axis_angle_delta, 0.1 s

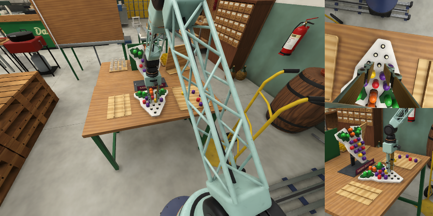R 848 76 913, 0 0 -100, 0 100 0, 40. Camera 59 191 1591, 69 -17 -70, -23 -97 0

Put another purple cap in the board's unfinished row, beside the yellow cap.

position: -0.9 -5.4 0.2; rotation: -0.29 0.94 -0.18 0.2
